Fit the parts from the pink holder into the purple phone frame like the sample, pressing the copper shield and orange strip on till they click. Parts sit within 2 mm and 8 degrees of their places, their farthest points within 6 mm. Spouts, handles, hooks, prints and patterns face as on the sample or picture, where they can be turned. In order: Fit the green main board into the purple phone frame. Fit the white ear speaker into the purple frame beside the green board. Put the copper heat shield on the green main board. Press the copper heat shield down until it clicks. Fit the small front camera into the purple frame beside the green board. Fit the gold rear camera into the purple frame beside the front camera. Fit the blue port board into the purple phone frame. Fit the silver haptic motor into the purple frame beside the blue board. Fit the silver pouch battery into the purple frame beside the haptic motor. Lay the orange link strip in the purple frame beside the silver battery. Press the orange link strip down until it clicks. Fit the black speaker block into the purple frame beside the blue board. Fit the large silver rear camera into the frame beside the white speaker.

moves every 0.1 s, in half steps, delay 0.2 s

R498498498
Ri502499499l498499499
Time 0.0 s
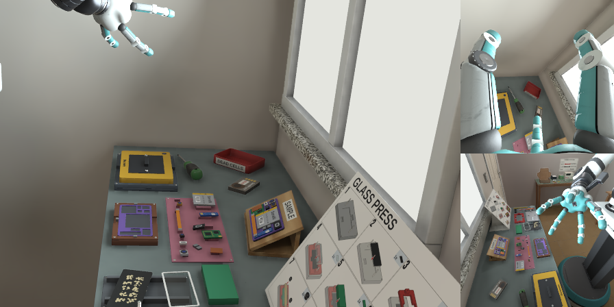C520 R445548615545529584578533447158t500410647i585472647m553573647r447573647l415472647e343462543

Ri510497495l490497495
Ri519494489l481494489
Ri518494489l482494489
Ri516495489l484495489
Ri512496491l488496491
Ri507498494l493498494
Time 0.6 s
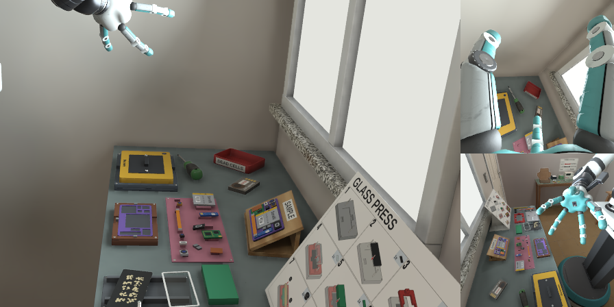C520 R445548615545529584578533447158t500410647i605466636m553573647r447573647l395466636e343462543

Ri504499496l496499496
hold
R501502492498500500500t500504500m498497500r502497500
R504508486494502499500t500507500m496494500r504494500
R507520477488504498500t500510500m494492500r506492500
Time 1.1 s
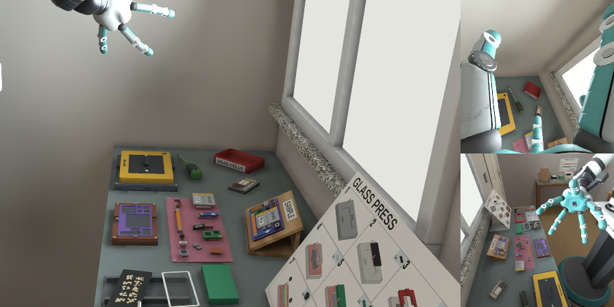C520 R445548614545530584578533447158t500411647i612464629m552572647r448572647l388464629e344462543

R513532465480506497500t500510500m494492500r506492500
R518544454470508496500t500509500m494491500r506491500
R524554443464510497500t500507500m494491500r506491500
R527560437460510499500t500505500m494491500r506491500
R529562437460508499500t500505500m493491500r507491500
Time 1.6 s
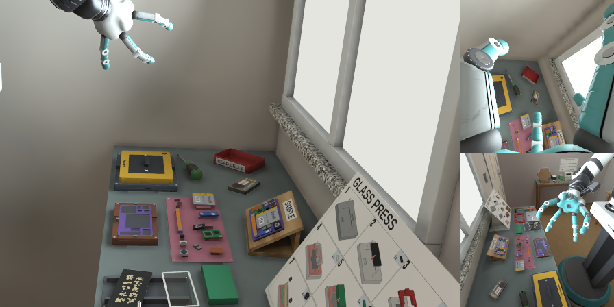C520 R450559604551546573575518437131t500426647i612464629m543559647r457559647l388464629e344462543

R529560437460506501500t500506500m493491500r507491500
R527562437459506504500t500507500m497497500r503497500
R527562437459506504500t500508500m498497500r502497500
R529562437461506507500t500508500m498498500r502498500
R526558441464504509500t500500499m498497500r502497500
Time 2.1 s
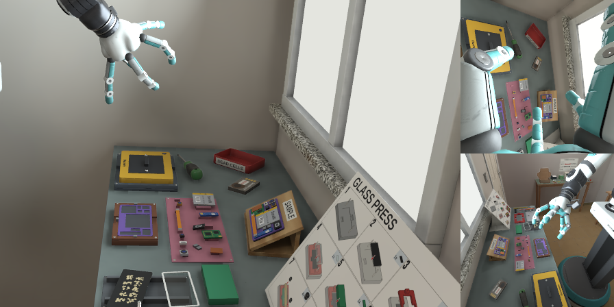C520 R457577587553570548572494430109t500435647i612464629m536550647r464550647l388464629e352463544

R523552447469504508500t500509499i499500502m492489498r508489498l501500502
R521546452473502508500t500499500i501500500m500499500r500499500l499500500
R518542458475502509500t500503500
R517538462477502509500
R515536464481500509500
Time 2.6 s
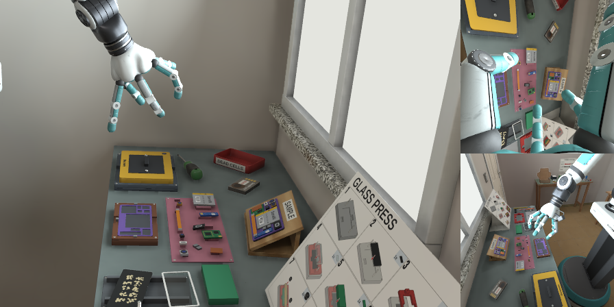C520 R464591573547584525571480432098t500440647i613463629m533545647r467545647l387463629e365465546

R513536461481500509500
R514536459480500511500
R515534464481500509500
R510526471485500508500
R504514482491500505500
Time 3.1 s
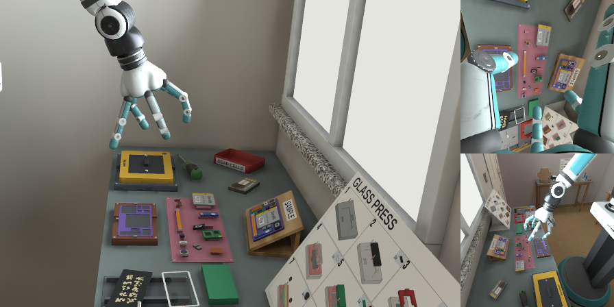C520 R468602563539592509573475436100t500441646i613464629m534547647r466547647l387464629e376469547

R499504490
hold
hold
hold
hold
hold
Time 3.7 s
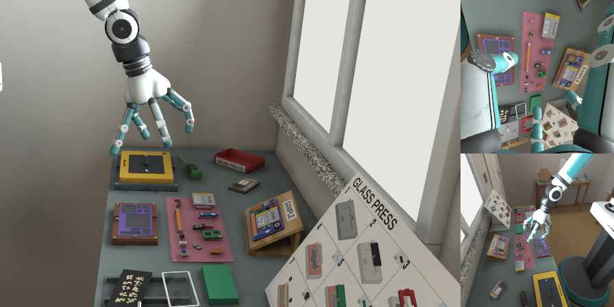C520 R469604561537593506574475437100t500441646i613464629m534547647r466547647l387464629e378470547

hold
R496496497
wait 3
R503504496496492501500t500503500m498498499r502498499
R509510491491482505500t500506500m496496499r504496499
R520520485485466510500t500509500m495493500r505493500
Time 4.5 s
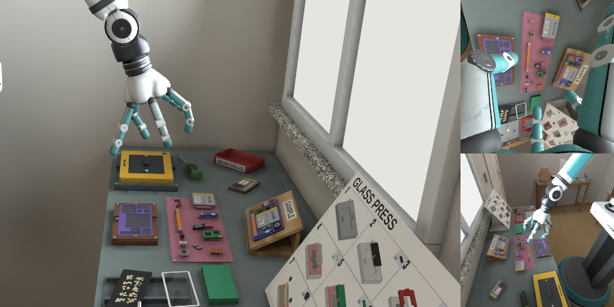C520 R469604561536593505575474439099t500442646i613464629m534546647r466547647l387464629e379470547

R531528478480448513500t500511500m494492500r506492500
R542542473477432517500t500511498m493491498r507491498
R546550470475422521500t500511494m493490494r507490494
R549554468479422521500t500511490m493491491r507491491
R547556468485426520500t500511488m495493492r505493492
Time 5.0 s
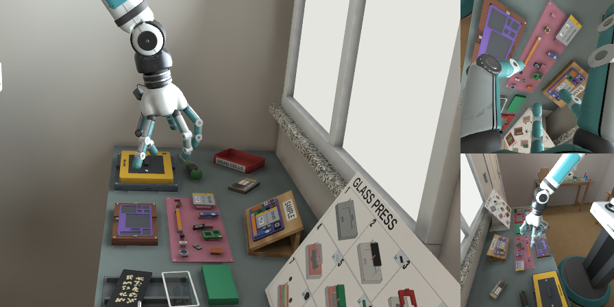C520 R478614555520598502597480490070t500457644i613464629m525535644r475535644l387464629e394480547

R545558470490432517500t500504494m497496494r503496494
R544560472492440515500t500502497m498496494r502496494
R542560473496452512500
R540562473499464510500
R538564475499476506500t500501498
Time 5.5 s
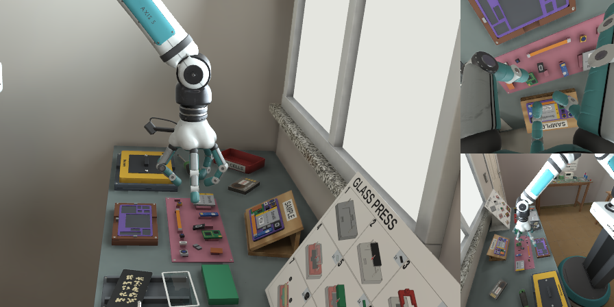C520 R490630547503600500588497548049t500467634i613464629m519526633r481526633l387464629e413498544

R535564477500486502500t500501501i499500501m498498499r502498499l501500501
R529556480t500499502i499500500m500501500r500501500l501500500
R523546483t500501500m499500500r501500500
R514530488t500501498m501501500r499501500
R507518493i504499496l496499496
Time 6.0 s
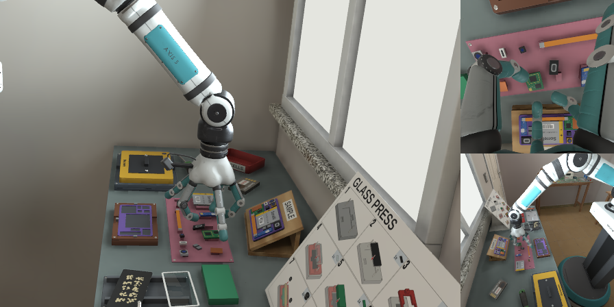C520 R499646542499600500582500558048t500467635i611464631m518525632r482525632l389464631e423516542

R503506496i504499496l496499496
hold
Ri504498496l496498496
Rl496498496
hold
R500502498500500502500i502500498l498500498
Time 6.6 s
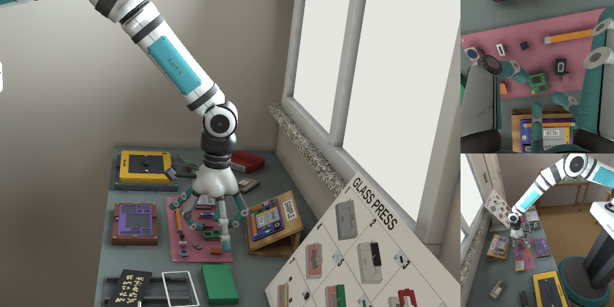C520 R501649541500600500582500558048t500468632i611464631m519526632r481526632l389464631e424518541

R500508498499498504500l499500499
R500516500499498506500
R502520500i502499498l498499498
R500518498502500502500
R500510498
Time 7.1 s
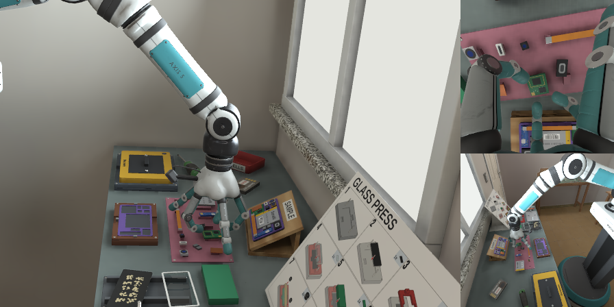C520 R501652541497600500581503558048t500468632i611464631m519526632r481526632l388464630e426523541

R498504498500500500500i501500499l500500499
hold
hold
Rt500501500m499499500r501499500
Rt500504500m497496500r503496500
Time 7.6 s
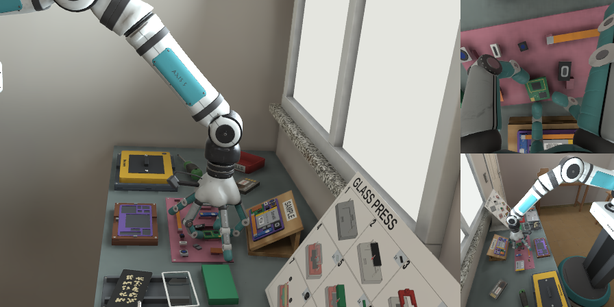C520 R501654541496600500581503559048t500468632i613464629m519526632r481526632l390464632e426525541

hold
hold
Rm497497500r503497500
Rt500503500i499500501m499500500r501500500
Rt500504498i496501503m499500499r501499499l498499498
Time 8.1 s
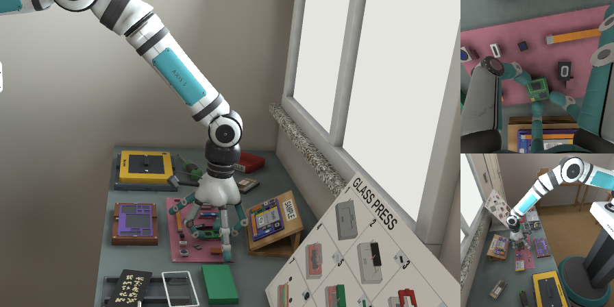C520 R501654541496600500581503559040t500471633i613464629m517523632r483523632l391465633e426525541

Rt500504498i495501504l499500499
Ri496501504l500500499
Rt500502499i495501504l500500499
hold
hold
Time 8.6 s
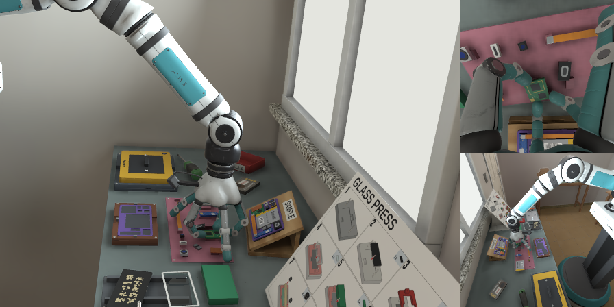C520 R501654541496600500581503559040t500473633i609465633m516522632r483524633l394466635e426525541

R496490499501500496500i498501502l497499497
R494482501499504492500
R481474505499516494500
R464472513500532498500i500500499
R443480520500554500500
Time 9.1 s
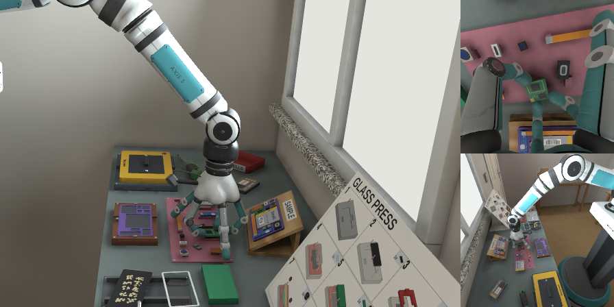C520 R501652541500600500583500556040t500473633i605466636m516522632r483524633l397466637e424519542

R424490528500570500500i501500499m500500501r501497498
R413496533500580500500i500500501
R410496536500586500500
R408498536500588502500
R408498536502588502500i501500499m500499499r501497499
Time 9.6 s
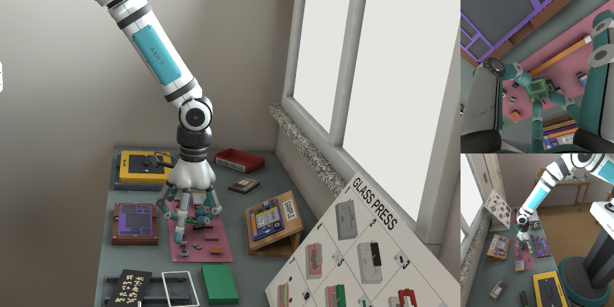C520 R483649549500600499600500501040t500473633i605466636m516523633r483524633l397466637e417505546

R409498534502588500500i503499497
R411500532500586500500
R422504528500574500500i499500500
R438506524500560500500
R460508515500540500500
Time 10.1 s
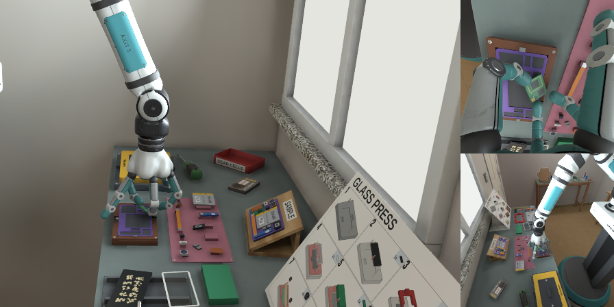C520 R459649558500600499570499429039t500473633i607465634m516522632r483524633l397466637e410496552

R479508505502520500500
R492504501
hold
R498498500500500500500
hold
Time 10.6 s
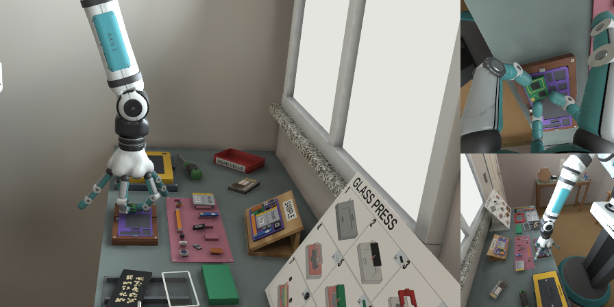C520 R452651562500600500550500414039t500473633i604466636m516522632r483524633l397466637e410495554

hold
R498500498500502500500
R499502496
R497504495500502500500
R497506495500502500500
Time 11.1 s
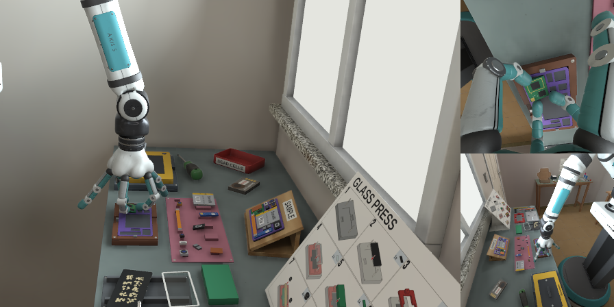C520 R452651562500600500549500413039t500473633i604466636m516522632r483524633l397466637e410496554

R498506498
Rt500502499i500500501r501498499l496499497
R498502498t500501500r500499500l499500499
Rt500499500i499500500r500501500l500500501
Rm501501501
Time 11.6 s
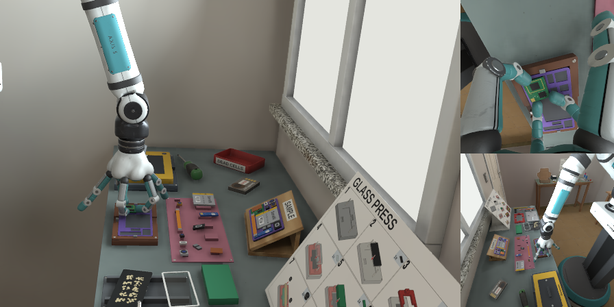C520 R452652561500600500549500413039t500473633i605466636m516521631r483523633l396466637e411496554

Rt500499500i498501501m501502501r499502500
Rt500498500i497501502m502503501
Rt500498500i504499496
Ri505498495m502503501r499501500
Ri506498495m502503501
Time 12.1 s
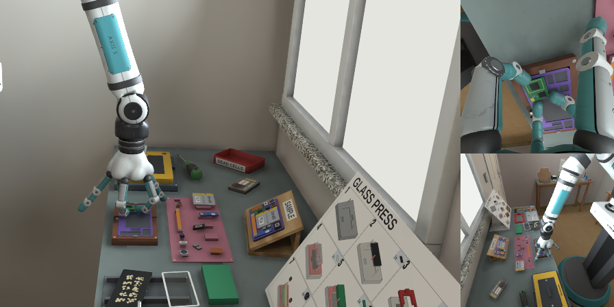C520 R452652561500600500549500413042t500471633i598468641m516522631r482525633l398467638e411497554

Rt500499500
Rm500501501
hold
Ri514496489m500500501r500500501l491497492
R498498500m500499500r500499500l490497491
R498492498t500502499i509497492m499498499r502497499l493498494
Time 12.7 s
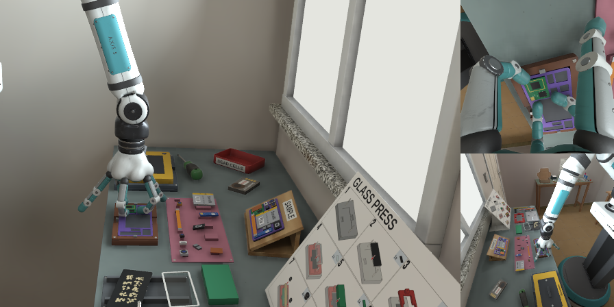C520 R452652561500600500549500413045t500470632i599468640m518525632r482525632l398467638e411497554

R503484494500496500500t500505497i501500499m497495497r503495497l498499498
R515476482500484500500t500511494i497501502m494492495r506491495l501500501
R531474468500470500500t500498501i505498495m500501501r500500501l494498494
R549482450500454500500t500498503m500500503r500500503
R565492438500440500500t500499504m499500503r501499503
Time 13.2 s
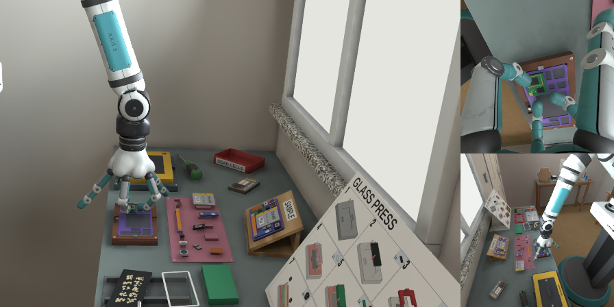C520 R454649559500600499556500417031t500477629i604466637m514519629r486519629l395466636e410495552

R572498431500432500500t500504501
R572498429500430500500t500505500m497496500r503496500
R572498429500430500500t500505500m498496500r503496500
R572498431500430500500t500504500m498496500
R565500438500438498500t500500499m500499500r501499500
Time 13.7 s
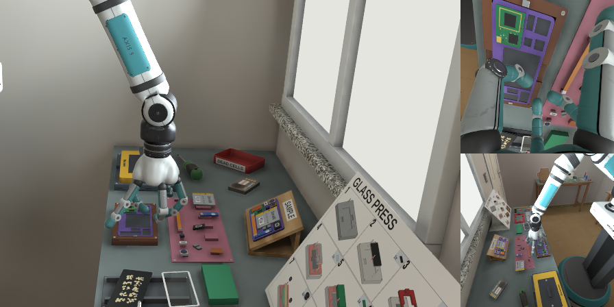C520 R472648542499600500592500461029t500477632i608465633m513519632r487518632l392465633e415502541

R554500447500448498500t500506496i502499498m496494496r504494496l497499498
R533502464500466500500t500501500i504499496m499499500r500499500l495498496
R517502482498482500500t500501500m499499499r501498499
R505500493498492498500t500504498i501500499m497497498r503497498l501500500
Rt500499501i504499496m500501501r499501501l499500499
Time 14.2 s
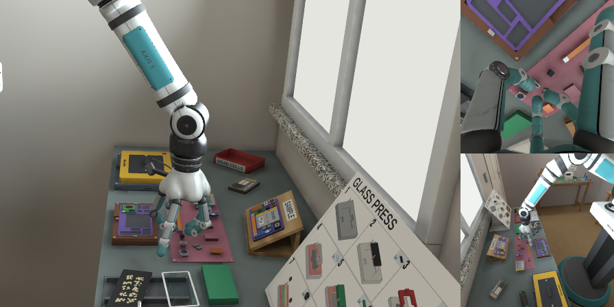C520 R486648529499600500600501506018t500482631i608465633m510514631r490513631l389464631e419509535

Rt500499502i506498494m501501502r499502502l497499497
Rl496499496
R498500500
R498504500496500499500i504499496r499501500l497499497
R498508500494500499500
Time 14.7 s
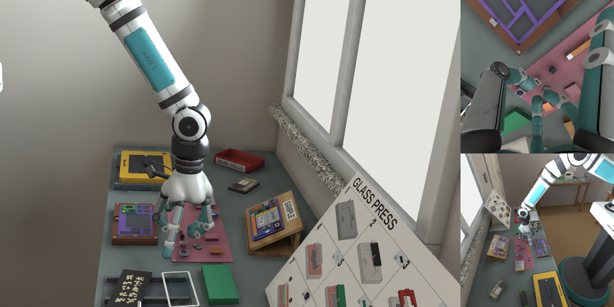C520 R486648528500600499600500508020t500481632i610464632m511515632r490514633l390464632e419509535

R498516500492500499500i504499496
R498522500492502499500
R498520502494502499500i504499496l497499497
R498512500
hold
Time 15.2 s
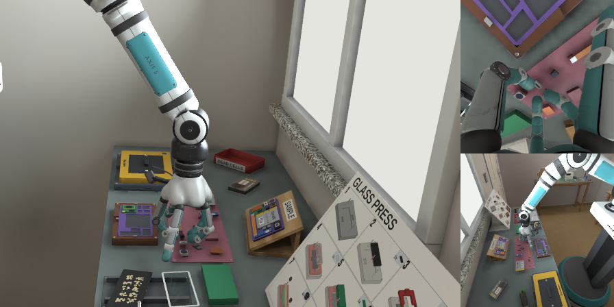C520 R486653528500600494600500507021t500481633i610464631m511515633r489515632l389464631e421512537

hold
R498498500t500502500i502499498m499499500r501499500l498499498
Rt500505500m497496500r503496500
hold
Rt500505500m497496500r503496500l499500499
Rt500505500m497496500r503496500
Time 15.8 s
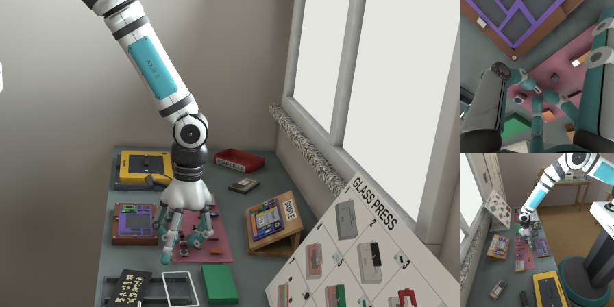C520 R486654528501600493600500507016t500484633i610464632m510513633r490513633l388463630e421512537

Rt500505500m497496500r503496500
Rt500501499m499499499r501499499
Rt500502497i500500499m499498497r501498497l501500501
Ri499500501l502500501
Rt500502498i498500501l502501502
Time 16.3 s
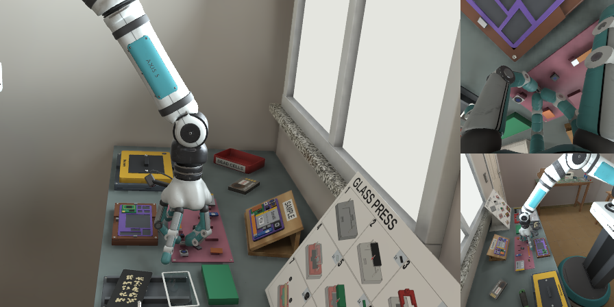C520 R486653528501600493600500507011t500487634i610464631m508511634r492511634l389464631e421512537

Rm499499499l502501502
Rl504501503
Ri496502503l502500501
R498498498502500500500
R498490500508498501500l502501502
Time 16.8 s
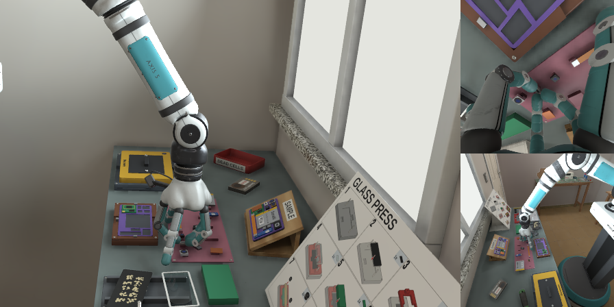C520 R486654528501600493600500507011t500487633i608465633m508511633r492511633l393465635e421512537

R494480501514494502500
R484472514510478501500
R471472532504456501500r502499499l499500499
R454480554500432500500
R442492569500414500500
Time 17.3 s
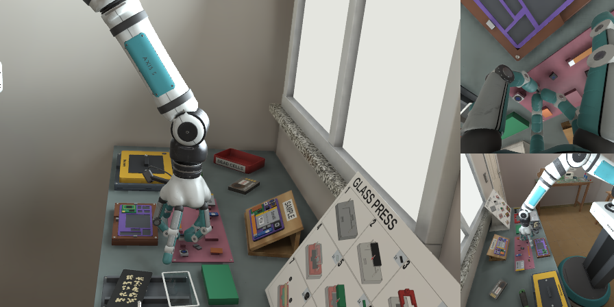C520 R484650531500600500598500519011t500487633i604466636m508511633r492511633l395466636e419507537

R437498576500404500500l501500500
R437498578500400500500
R437498578500398502500l503501502
R437498574502400502500
R442502567502412500500
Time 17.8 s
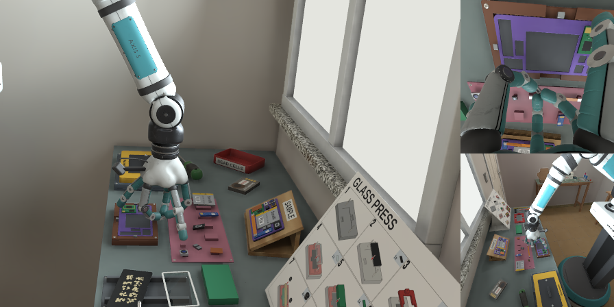C520 R469648550500600499552500586011t500487633i604467636m508511633r492511633l395466636e413499548

R450506556502426500500
R467508536500450500500
R483508518500474500500
R493506505
hold
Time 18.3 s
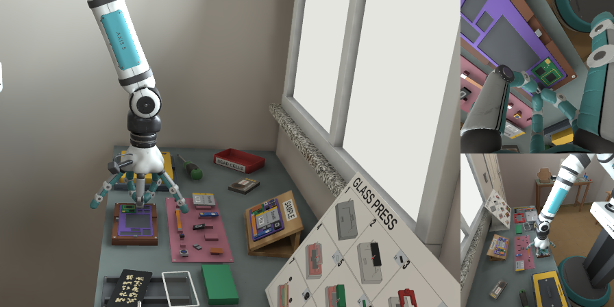C520 R457650565500600499488501599011t500487633i604467636m508511633r492511633l397466637e411497556

R498498498500500500500
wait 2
Rr501498498
R500502498502500500500
R500504498
R498506498
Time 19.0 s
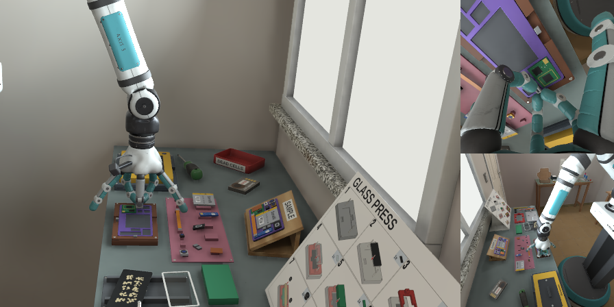C520 R457650566500600499486501599011t500487633i604467636m508511633r492511633l397466637e411497556

R498504500
R498502500t500501499r501498499
Rm500499500r500499500
Rt500499500m500501500r500501500
Rr499501500
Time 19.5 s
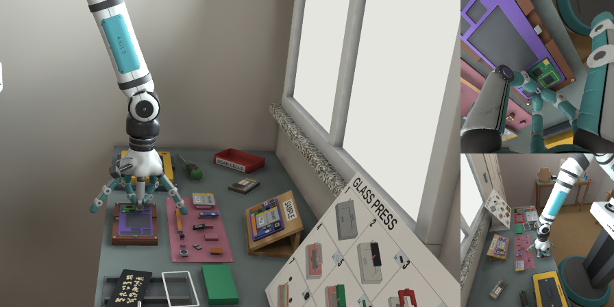C520 R457652566500600500486500599011t500486633i604467636m508511633r492511633l397466637e412498556

Rt500499500m501502500r499502500
Rt500498500
hold
Rm501502501
Rm501502501
Rm502502501
hold
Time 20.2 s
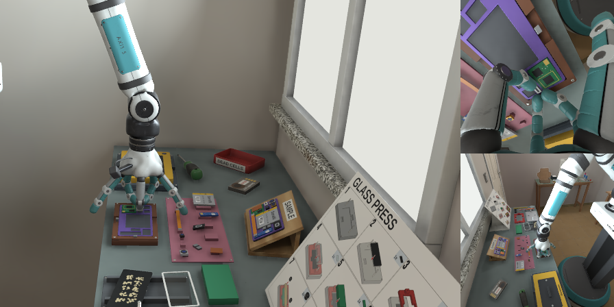C520 R457652566500600500486500599016t500484633i604467636m509513632r491513633l397466637e412498556

R498498498
R501492496
R505484493t500498500m502503501r499501500
R519482480t500495500i503499498m503504500r497504500l497499497
R537482467500502500500i506498495l494498495
R555488449500504500500i507498494l493498494
R571496437500504500500i506498495m500501500l493498495
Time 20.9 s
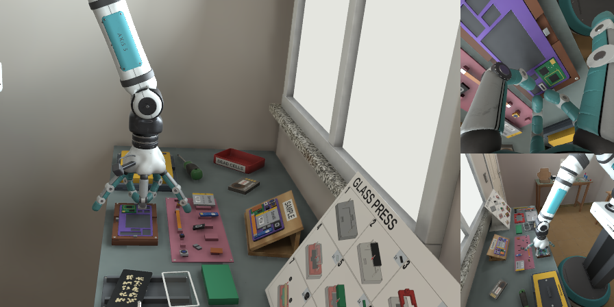C520 R461649562500600500486500599023t500480633i606466635m512516633r489516633l395466635e411498553

R578500430500504500500l497499497
R578498430500506498500i502499498l498499498
R578498430
R578498430500504500500l498499499
R578498428500504500500
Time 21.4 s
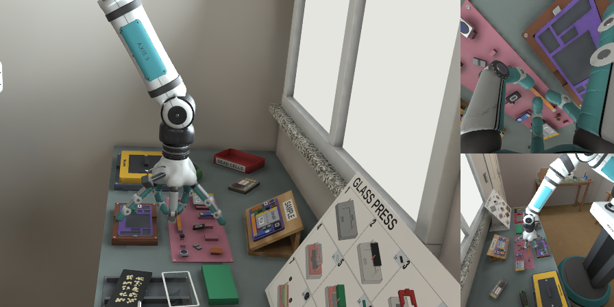C520 R482648544500600500491500600026t500479633i612464630m512517633r488517633l389464630e418506543

R576498430498504498500
R569498437498504498500
R558500447500504500500
R539502465
R521502481500502498500
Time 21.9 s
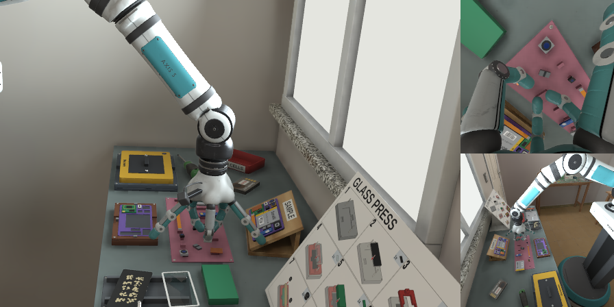C520 R501649527499600500494500600026t500479633i612464629m512517633r488517633l387463629e424520534

R507500493
hold
hold
R498502500
R498508500
R498518500
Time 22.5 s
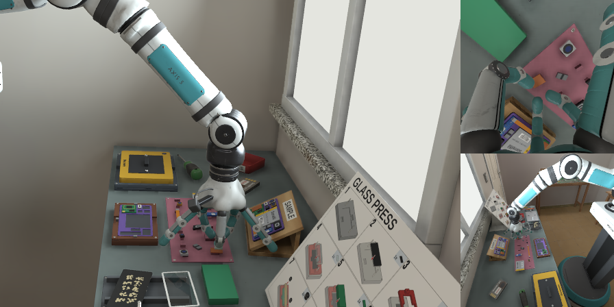C520 R504649524500600500495500600026t500479633i612464629m512517633r488517633l387463629e425523533

R498522498
R498518498498500500500
R498510498
R498504500
R498500500
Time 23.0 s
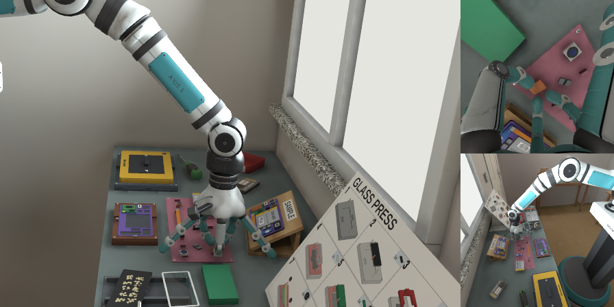C520 R505654524500600500495500600026t500479633i612464629m512517633r488517633l387463629e426526533

hold
Rt500502500m499498500r501498500
Rt500505500m497496500r503496500
Rt500505500m497496500r503496500
Rt500505500m497495500r503496500
Rt500505500m497495500r503495500
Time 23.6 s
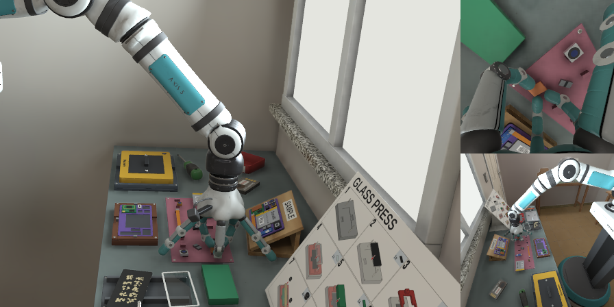C520 R504654524500600500495500600019t500483633i612464629m510515633r490514633l387463629e426527533

Rt500502498i500500501m499498498r501498498l501500501
Ri497501503l503501502
Ri496501504l503501503
Ri494502505l504501503
Ri495502504l505502505
